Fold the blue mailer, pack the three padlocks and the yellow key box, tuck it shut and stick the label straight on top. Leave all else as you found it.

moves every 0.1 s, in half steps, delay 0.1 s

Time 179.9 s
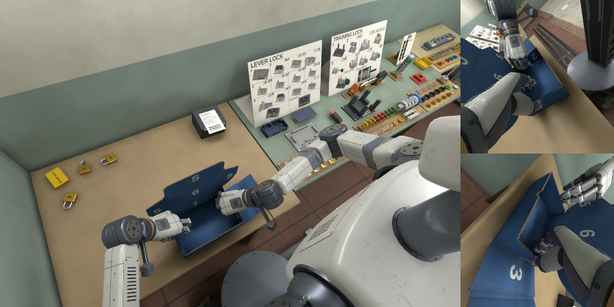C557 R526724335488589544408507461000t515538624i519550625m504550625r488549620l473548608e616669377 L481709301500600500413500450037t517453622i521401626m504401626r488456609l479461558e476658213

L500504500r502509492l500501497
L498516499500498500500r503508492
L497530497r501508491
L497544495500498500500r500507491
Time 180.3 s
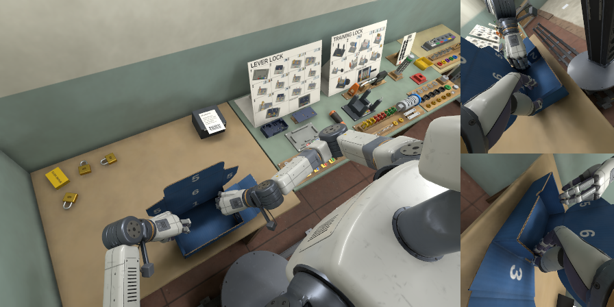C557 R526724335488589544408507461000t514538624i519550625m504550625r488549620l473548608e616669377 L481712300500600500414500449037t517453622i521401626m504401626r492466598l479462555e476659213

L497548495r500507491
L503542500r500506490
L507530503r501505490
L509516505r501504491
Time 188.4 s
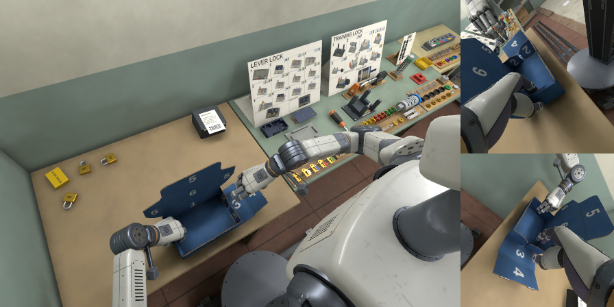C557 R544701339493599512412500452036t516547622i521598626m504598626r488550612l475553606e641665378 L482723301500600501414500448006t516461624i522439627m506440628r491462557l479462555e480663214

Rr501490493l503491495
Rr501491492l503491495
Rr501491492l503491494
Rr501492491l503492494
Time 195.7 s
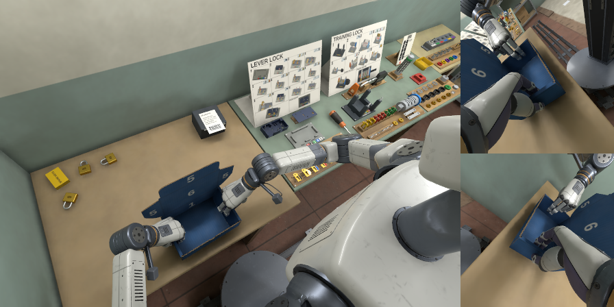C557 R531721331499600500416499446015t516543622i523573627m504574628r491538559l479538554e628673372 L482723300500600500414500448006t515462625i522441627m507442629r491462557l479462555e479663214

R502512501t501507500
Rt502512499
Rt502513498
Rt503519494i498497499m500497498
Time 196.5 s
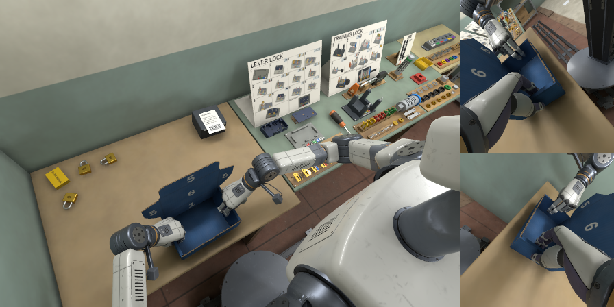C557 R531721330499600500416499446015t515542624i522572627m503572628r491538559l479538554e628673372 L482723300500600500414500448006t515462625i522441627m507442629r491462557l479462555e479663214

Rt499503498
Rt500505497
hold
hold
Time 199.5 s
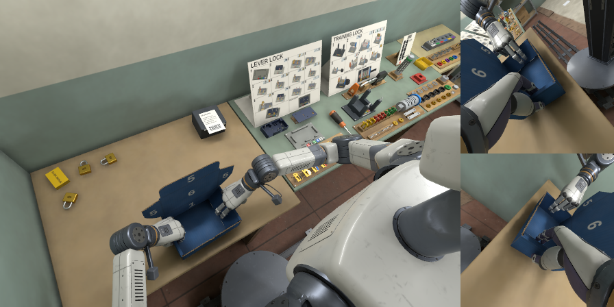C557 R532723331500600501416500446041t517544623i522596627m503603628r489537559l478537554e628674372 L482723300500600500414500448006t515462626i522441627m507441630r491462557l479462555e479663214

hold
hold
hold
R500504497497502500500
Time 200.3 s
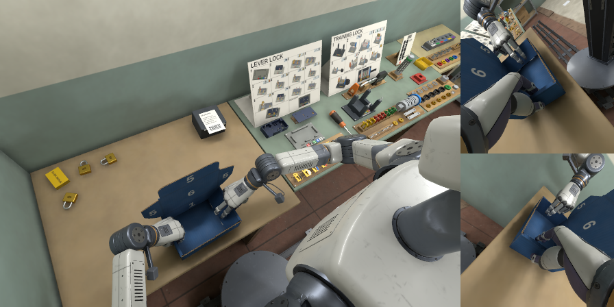C557 R531720331484598490417481447039t517543623i523595627m502600629r490538559l479538554e635672372 L482723300500600500414500448006t515463626i522441627m507442629r491462557l479462555e479663214

R495466496474500538500t499511495i501506498r502503500
R494460498477500535500t498511495i501506498r502502500 Li500501500m500502500
R502452504486502524500i500501500m501497500r501500500 Li500501500m500501500
R512446510i500499500m501496500r499498500 Lt500490498
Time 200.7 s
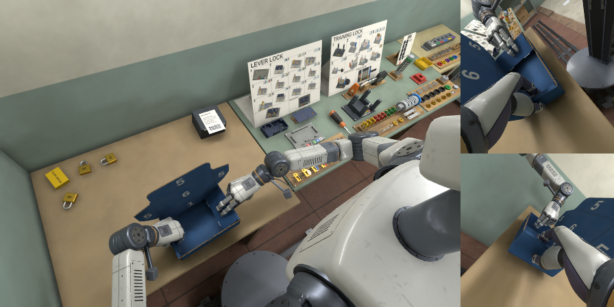C557 R531713330466592479423460451037t515546622i523598627m502598629r492540559l479538554e643668374 L482723300500600500415500448007t515464626i522442627m507442630r491462557l479462555e479663214

R526440516501500498500
R538440526507500488500t503505498i500498500m500498500 Li500503499
R559454538509498482500t505502499m499501500
R577472552511498480500t503501500i499501500m500502499r499500500 Lt501493498
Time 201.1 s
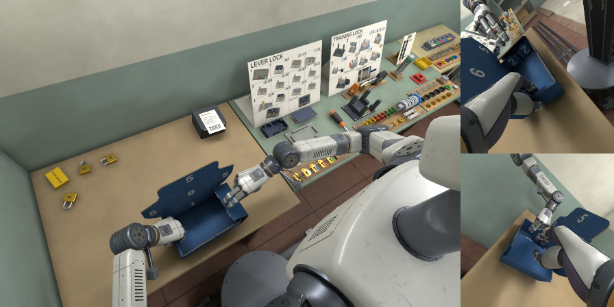C557 R541701336473595483420468449027t518553619i523596627m502595629r491538559l479538554e649661379 L482723301500600500414500448006t515462626i523441627m508441630r491462557l479462555e479663214

R578488550511498483500t500501500m501503498 Li500503499
R564496542507498488500i498502499m501503497
R537498525503498493500i499504499m501502498 Lt501492498m500502500
R514500511i499503499 Li500502500
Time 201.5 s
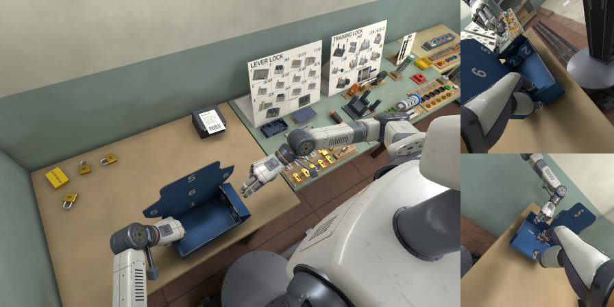C557 R552700344480597487419476447029t518554619i521599626m503598626r490538559l479538554e659650382 L482723301500600500414500448006t515461626i523440627m508440630r491462557l479462555e479663214

hold
Ri500502499
Ri500501499
Rt499493503m500495500r500500507l501500506
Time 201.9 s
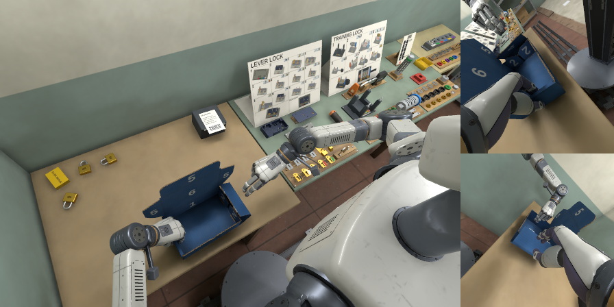C557 R552700344480597487419476447030t518554619i521601625m504598626r490538559l479538554e659650382 L482723301500600500414500448006t516461626i523440628m508440631r491462558l479462555e479663214

Ri500497500m500495499
Ri500496500r499500507l499500506
Ri500495501r498501507l499500506
Ri500495500r498501507l499501506
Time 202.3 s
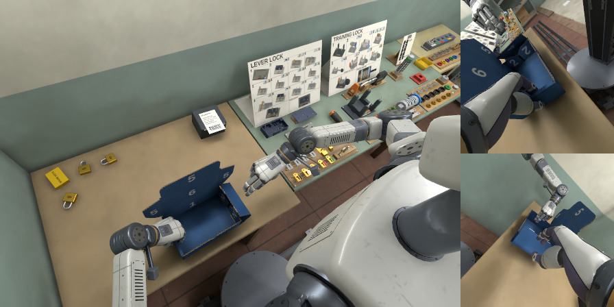C557 R552700344480597487419476447032t517548622i521597625m504593625r489538568l478537562e659650382 L482723301500600500414500448006t516461626i523440628m508440631r491462558l479462555e479663214

Rr499502507l499501506
Rr500502508l499502507
Rr500503508l499502506
Rr500503508l500503506
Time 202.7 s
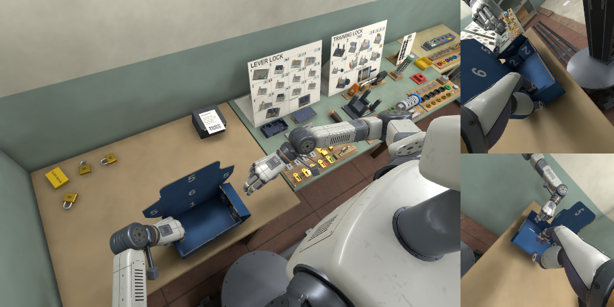C557 R552700344480597487419476447031t516547622i521593625m504593625r488540578l477539571e659650382 L482723301500600500414500448006t516461626i523440628m508440631r491462558l479462555e479663214

Rr500504508l500503506
Rr500504507l500504506
Rr500505507l500504506
Rr500506507l500505506
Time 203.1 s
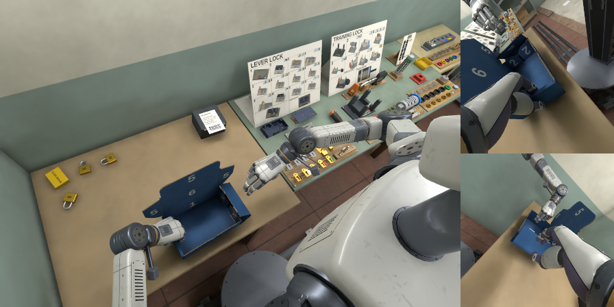C557 R552700344480597487419476447031t516547622i521593625m504593625r488546589l476544579e659650382 L482723301500600500414500448006t516461626i523440628m508440631r491462558l479462555e479663214

R500504500r500506507l500505506
R500522500498500506500r500507507l500506506
R500542500493500512500r500507506l500504505
R497562500488502518500r500508506l501503504
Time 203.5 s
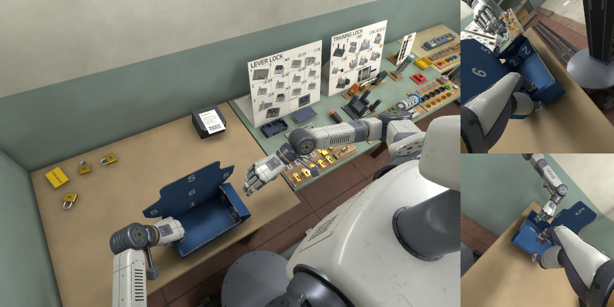C557 R552706344475595484420470448031t516547622i521593625m504593625r488555598l477550587e660651381 L482723301500600500414500448006t516461626i523440628m508440631r491462558l479462555e479663214

R490572497484502523500r500508506l500502503
R474564487484504526500r500509505l500502503
R459544477486504524500r500509505l500502503
R451522471491502518500r500509504l501501503
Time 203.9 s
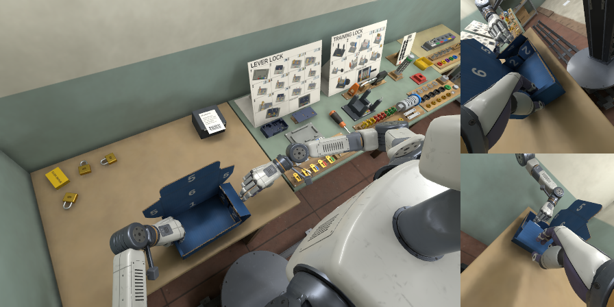C557 R547716341461589475425454453031t517547622i521593625m504593625r488565604l477553590e659660374 L482723301500600500414500448006t516461626i523440628m508440631r491462558l479462555e479663214

R453508469496500512500r500507504l501501503
R454504471m500501501r500505503l500501503e460524499
R456508472501500498500r500503503l500502503
R459512475506500489500m500502501r500503503l500502503
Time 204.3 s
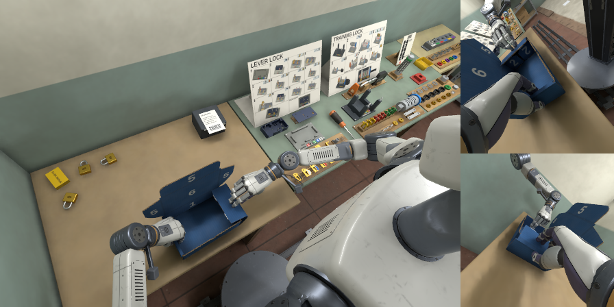C557 R536718334458587474426451454031t517547622i521593625m504594626r488573609l477555595e652666373 L482723301500600500414500448006t516461626i523440628m508440631r491462557l479462555e479663214

R466514478511498480500r500503503l500502503
R477512484516498474500t500500499m501500500r500503503l500502503
R488512490521500468500m500499499l500503503
R494510495522502464500t500501498r499499503
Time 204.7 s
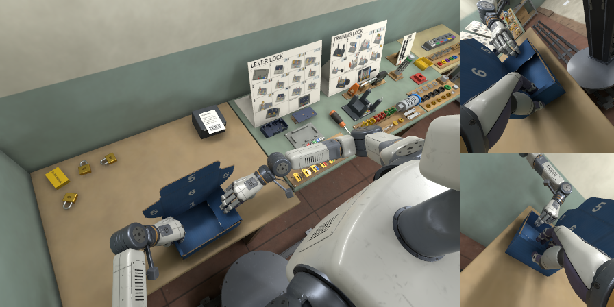C557 R533720332474595484420470448032t516546621i521593625m504594625r488578613l477558599e641666377 L482723301500600500414500448006t516461626i523440628m508440631r491462558l479462555e479663214

R494512498523502462500t501503498r499498503l500503502
R493516499523502462500t502506497r499497503l500503502
R493526499522500464500t502508496r500498503
R496536499519500464500t501511495r501500502l499506503 Lt501492498
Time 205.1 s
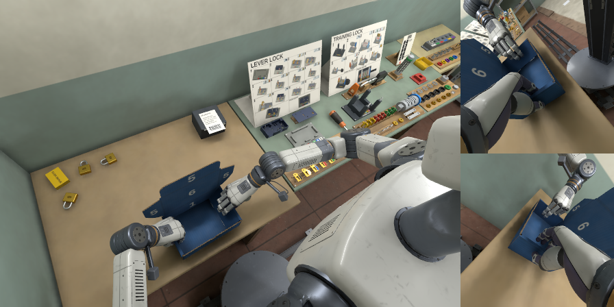C557 R533720332493600498416493447031t518547620i521593625m504594625r487578616l479555597e631670376 L482723300499600500414500448006t515461626i523440628m508440631r491462557l479462555e479663214

R497544497515500466500
R498544499509500473500t498500502r501508502l498505503 Lt502491498m500502500
Rt497503501r500511501l498508504 Li500502500
R503540503t497507499r500513500l498508504 Lt503491498
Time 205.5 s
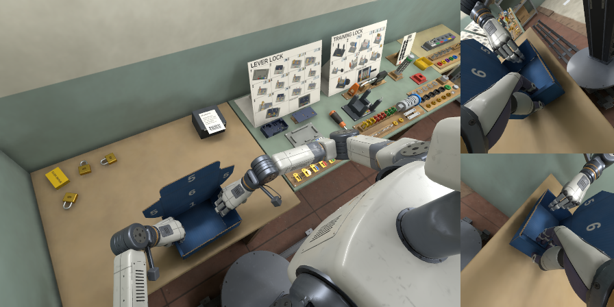C557 R532721332504600509415508447035t516544623i521593625m504594625r488585618l478550591e624671375 L482723300499600501414500448006t515461626i524440628m508440631r491462558l479462555e480663214

Rt498512496r499511500l498508505
Rt499515493r500503502l498508505
Rt500512494i500486500m500489500r499494503l499508505
Rt500510496m499491502r496494503l500508504
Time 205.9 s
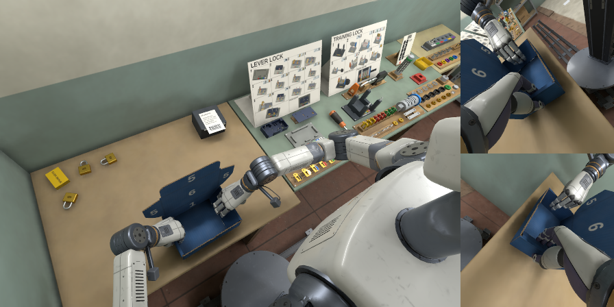C557 R532722332504600509416508447031t515545622i521591625m504592625r488592620l478551588e624671375 L482723300499600501414500448006t515461626i524440628m508440632r491462558l479462555e480663214

Rt501509496m499494503r496494503l499506504
Rt502509496m499494503r498493502l499500503
Rt503508496m500492501r500491501l500496501
Rt504508496m500490500r501491501l500495501
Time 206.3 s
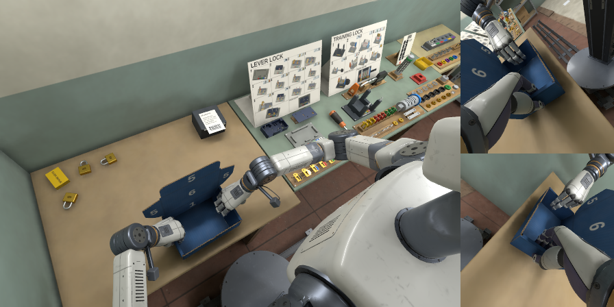C557 R531722332505599509416509447023t516543623i521581625m503581628r484581623l478549585e623671375 L482723300500600501414500448006t515461626i524440628m508440632r491462557l479462555e479663214

Rt504510495i500497500m500489499r501491501l500495501
Rt504514494i500497500m500489499r501491500l500495501
Lt502491498
Rm501490499r501490499l498504505 Lt501491498
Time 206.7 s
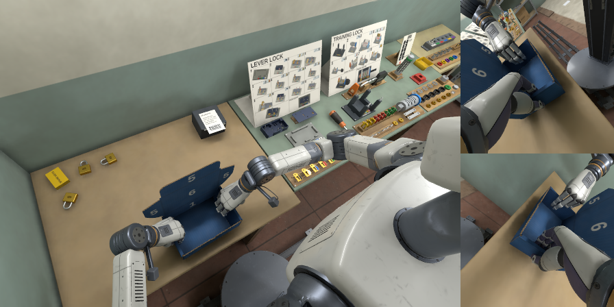C557 R531723332506599508416510446020t517542623i521578625m503576628r485574624l480544584e622671375 L482723300500600501414500448006t515460626i524440628m508440632r491462557l479462555e479663214

Rt503515494m501490499r502490499l496506506
Rt502515494
Rl497506506 Lm500502500
R510526503l498506505 Lt502491498i500502500
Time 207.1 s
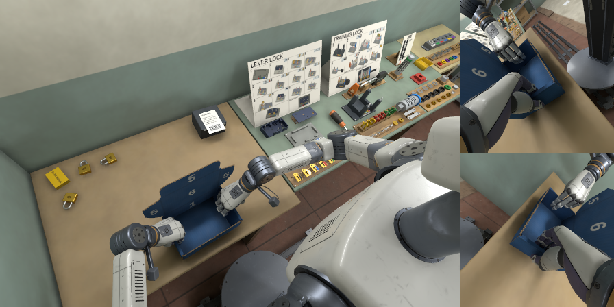C557 R531723332505600508416509446020t517543623i521578625m503577629r486574624l479546585e623671375 L482723300500600500414500448006t515460626i524440628m508440632r491462557l479462555e479663214

R510532503494502495500t501515494
R510538503491502498500
R510538503
hold
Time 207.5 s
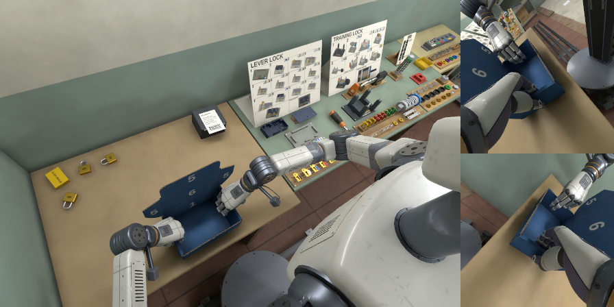C557 R531723332502600506416505447019t516542623i521578625m503576629r486573624l477547583e625671375 L482723300499600501415500448006t515461626i524440628m508440632r491462558l479462555e479663214

Rt502515494l499500503
hold
Rt503515494
Ri501494502m501489497r502488498l497506505
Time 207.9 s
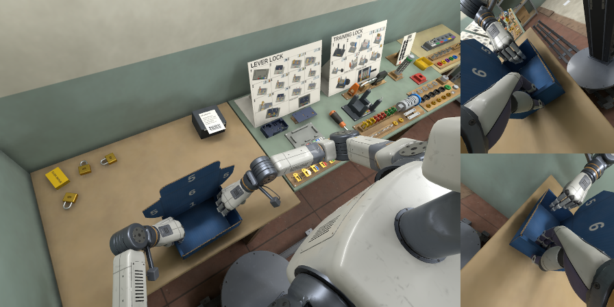C557 R531723332502600506416505446020t516541623i521578625m503575629r486572624l479547583e625671375 L482723300500600501415500448006t515460626i524440628m508439632r491462558l479462555e479663214

Ri501494501m501488496r501489498
Ri501494501
Rt502516494i501494501l499504505
Rt501516493l499502504
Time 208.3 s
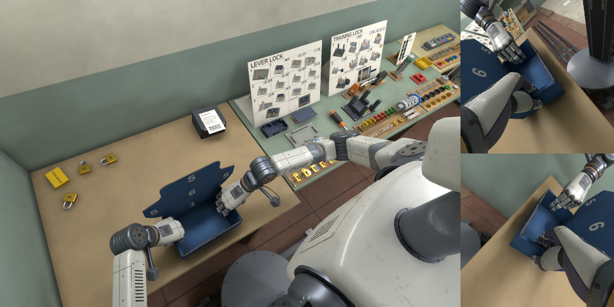C557 R531723332501600506416504446018t517541623i522574627m504574628r486572624l477549582e625671375 L482723300500600501415500448006t515460626i524440628m508439632r491462558l479462555e479663214

Rl499500503
Rt501517493i499491499l500499502
hold
R513534506
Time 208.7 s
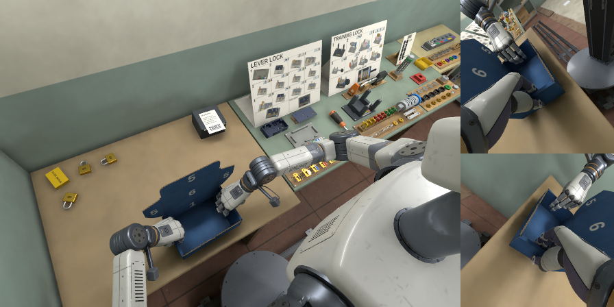C557 R531723331502600506416505446018t516540624i523573628m504573628r486570624l477547582e625671375 L482723300500600501415500448006t515460626i524440628m508439632r491462558l479462555e479663214

hold
hold
R515532507491502498500
R515530507489502504500
R515530507490502502500
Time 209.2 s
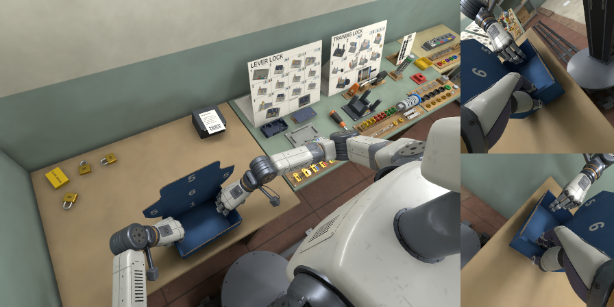C557 R531723331499600503416501446018t516540624i522573628m504572628r486570624l477547581e627671375 L482723300500600501414500448006t515460626i524439628m508439632r491462558l479462555e479663214

hold
R513530506
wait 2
Rt502518493i499489498m500490499r502489498l499506505
Ri499487497m500491499
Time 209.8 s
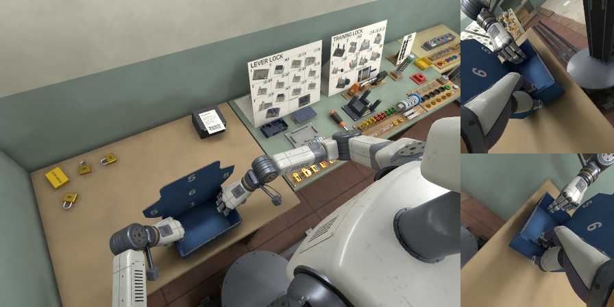C557 R531723331497600502416499446018t516540624i522572628m504572628r486570624l477548581e627671375 L482723300500600501414500448006t515460626i524439628m508439632r491462557l479462555e479663214

Rl499503504
Rl499501503
Rt501518493l500498502
Ri499488498l501496501
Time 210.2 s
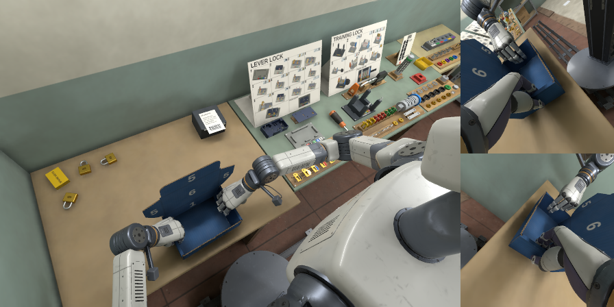C557 R531723331496600502416498446017t516540624i522572628m503572629r486570624l477549581e628671375 L482723300500600501414500448006t515460626i524439628m508439632r491462558l479462555e479663214

Rl501495501
hold
hold
R513534506501504486500
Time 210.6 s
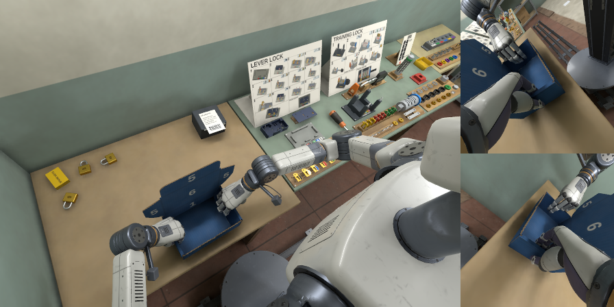C557 R531723331497600502416499445017t516539624i522571628m503571628r486569624l476546581e627671375 L482723300500600501414500448006t515460626i524439628m509439632r491462557l479462555e479663214

R512538504505504478500
R513538506504504480500
hold
Rt502520492l500506506
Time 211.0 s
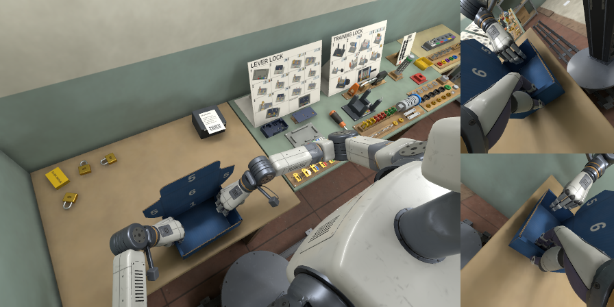C557 R531723331503600505416505446018t516538624i522571628m503571628r486568624l476543581e624671375 L482723300500600501414500448006t515460626i524439628m509439632r491462557l479462555e480663214

hold
hold
R515538507499502489500t501520493i499488498m501489498r501489497l499506506
Rt501520492i499489498r501488497
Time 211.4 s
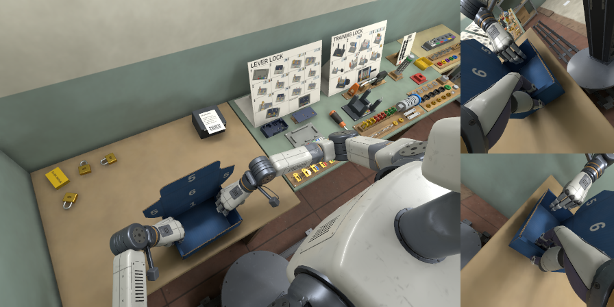C557 R531723331502600506416505446018t516538624i522571628m503571628r486568624l476546582e624672374 L482723300500600501414500448006t515460626i524439628m509439632r491462557l479462555e479663214

hold
Rt500520492l499506505
hold
hold
Rl500503504
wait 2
R517534508490500500500
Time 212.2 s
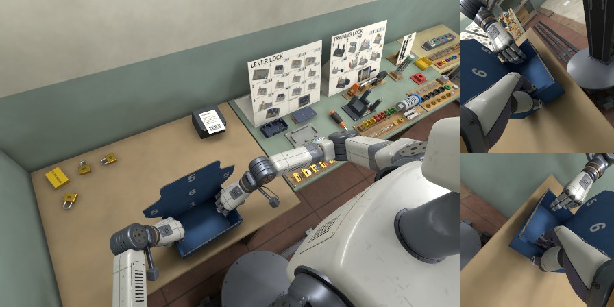C557 R531723331503600506416505446018t516538624i522570628m504570628r486568624l475548582e624672374 L482723300500600501414500448006t515460626i524439628m509439632r491462558l479462555e479663214

R518532509484500510500
R518530509485502509500
Rt502520492l502496501
Rl502496501
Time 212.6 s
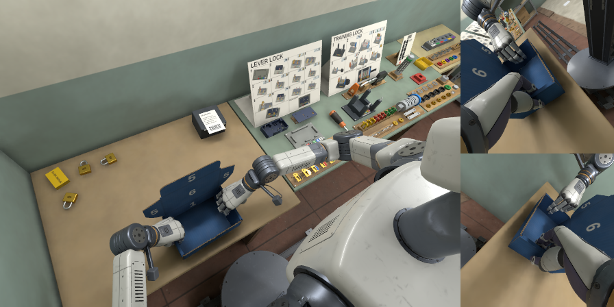C557 R531723331494600501416495445017t516538624i522570628m504570629r486568624l475551583e629671375 L482723300500600501414500448006t515460626i524439628m509439632r491462558l479462555e479663214

Ri499489498l502495501
R515530507m500489497l502496501
Rt501520492r502488497l501506505
Rm500488496l499506505
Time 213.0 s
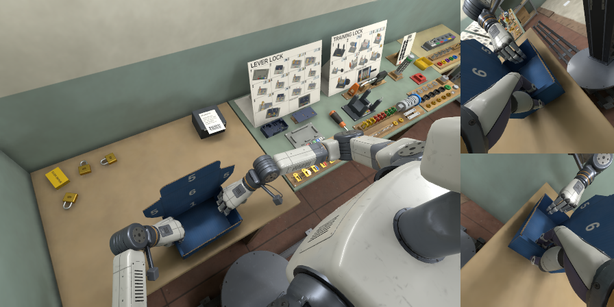C557 R531723331494600500416495445017t516538624i522570628m503570629r486568624l477546581e629671375 L482723300500600501414500448006t515460626i524439628m509439632r491462558l479462555e480663214

hold
Rt500519493
hold
Rl499503504
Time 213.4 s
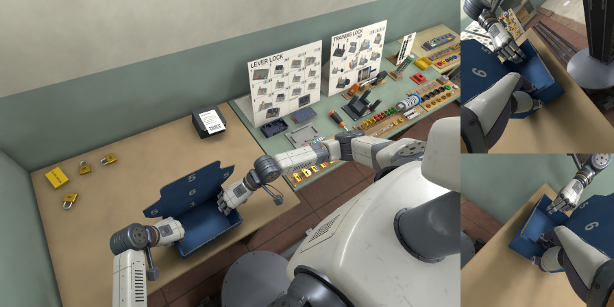C557 R531723331493600500416494446016t516539624i522570628m503570629r486569625l476548582e630671375 L482723300500600501414500448006t515460626i524439628m509439632r491462557l479462555e479663214

hold
hold
hold
hold
R511536506504502480500
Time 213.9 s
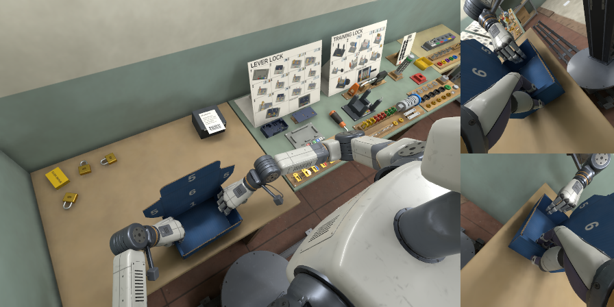C557 R531723331493600500416494446017t515539624i522570628m503570629r486569625l477548581e630671375 L482723300500600501414500448006t515460626i524439628m509439632r491462557l479462555e479663214

R509540505511502470500
R509540505510502472500
Rt503519493l501499502
Rl501498502
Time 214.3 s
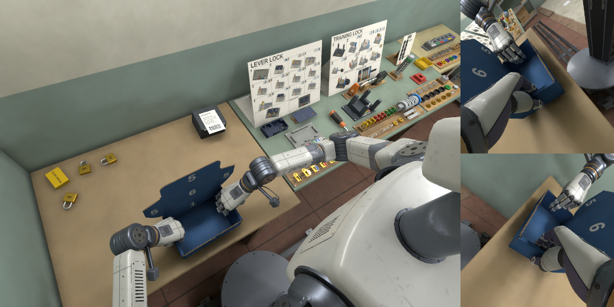C557 R530723331502600506416505447017t516537625i522569628m503569628r487567624l476549583e624672374 L482723300500600501414500448006t515460626i524439628m509439632r491462557l479462555e480663214

Rl501496501
Rl501496501
Rt501522492i499489498r501489497l500506505
Rl500506505
